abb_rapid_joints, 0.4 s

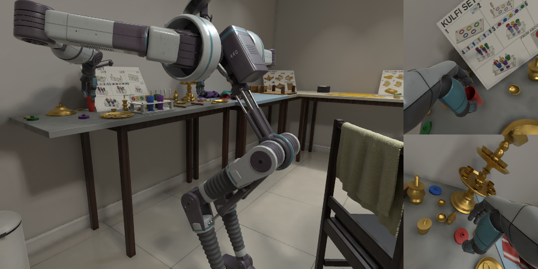R joints 141 84 -110 95 62 -60 53, 722 -692 892, 1 -1 -100, 83 -56 2, 60, tips 21 18 153, 34 98 154, 9 98 155. L joints 138 54 -108 110 64 -58 58, 790 209 910, 0 0 -100, -99 13 0, 33, tips 22 -32 152, 34 -86 154, 8 -84 153. Torso joints 327. Base. Camera -550 932 1047, 60 -77 -24, -79 -61 0
T_ROB_R: MoveAbsJ [140.5,84.4,-110.4,94.9,61.6,-60.4,53.1], vmax, fine, tool0;
T_ROB_R: g_MoveTo 59.9;
T_ROB_R: Set_thumb [21.1,17.7,153.1];
T_ROB_R: Set_index [33.6,97.9,154.4];
T_ROB_R: Set_middle [8.7,98.1,154.6];
T_ROB_L: MoveAbsJ [137.9,54.0,-107.7,110.0,64.3,-58.3,58.3], vmax, fine, tool0;
T_ROB_L: g_MoveTo 33.1;
T_ROB_L: Set_thumb [21.8,-31.5,152.4];
T_ROB_L: Set_index [33.6,-85.7,154.5];
T_ROB_L: Set_middle [8.2,-84.3,153.5];
Set_torso [326.9];
Set_base [0.0,0.0,0.0];

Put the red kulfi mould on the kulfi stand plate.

T_ROB_R: MoveAbsJ [140.8,84.5,-110.2,94.9,61.7,-60.7,52.9], vmax, fine, tool0;
T_ROB_R: g_MoveTo 60.1;
T_ROB_R: Set_thumb [21.2,17.4,153.1];
T_ROB_L: MoveAbsJ [143.2,51.9,-106.1,114.1,68.6,-62.8,60.0], vmax, fine, tool0;
T_ROB_L: g_MoveTo 18.6;
T_ROB_L: Set_thumb [23.8,-56.8,145.2];
T_ROB_L: Set_index [31.8,-71.4,151.1];
T_ROB_L: Set_middle [8.0,-72.3,149.4];
Set_torso [323.8];
Set_base [0.0,0.1,0.0];
